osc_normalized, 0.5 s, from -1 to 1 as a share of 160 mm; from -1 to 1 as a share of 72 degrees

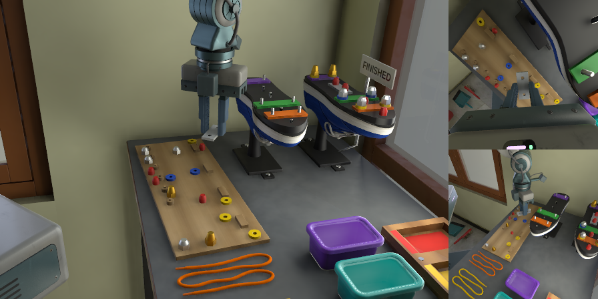R 543 -96 890, 1 0 -100, 25 -97 0, 23. Base. Camera -107 -527 1229, 76 47 -44, 54 -84 3

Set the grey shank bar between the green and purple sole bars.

[0.421, -0.134, 0.477, -0.006, 0.000, 0.272, 1.00, 0.000, 0.000, 0.000]
